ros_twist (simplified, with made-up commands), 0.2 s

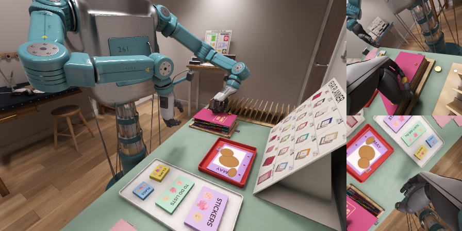R 390 3 131, -15 77 -62, 12 -61 -79, 30, tips 15 24 125, 21 70 126, 4 69 126. L 410 279 51, 0 1 -100, 24 97 1, 10, tips 19 -28 107, 18 -62 108, 7 -45 62. Base. Camera 794 -447 427, -63 64 -44, 72 69 -2

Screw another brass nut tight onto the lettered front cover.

right_twist: {linear: {x: 0.000, y: 0.000, z: 0.000}, angular: {x: 0.00, y: 0.00, z: 0.00}}
right_gripper: {position: 0.030}
right_thumb: {thumb_x: 0.000, thumb_y: 0.000, thumb_z: 0.000}
right_index: {index_x: 0.000, index_y: 0.000, index_z: 0.000}
right_middle: {middle_x: 0.000, middle_y: 0.000, middle_z: 0.000}
left_twist: {linear: {x: 0.004, y: 0.007, z: 0.001}, angular: {x: -0.04, y: 0.00, z: 2.08}}
left_gripper: {position: 0.018}
left_thumb: {thumb_x: -0.009, thumb_y: 0.017, thumb_z: -0.004}
left_index: {index_x: -0.001, index_y: -0.023, index_z: 0.001}
left_middle: {middle_x: 0.000, middle_y: 0.005, middle_z: 0.030}
cmd_vel: {linear: {x: 0.000, y: 0.000}, angular: {z: 0.00}}
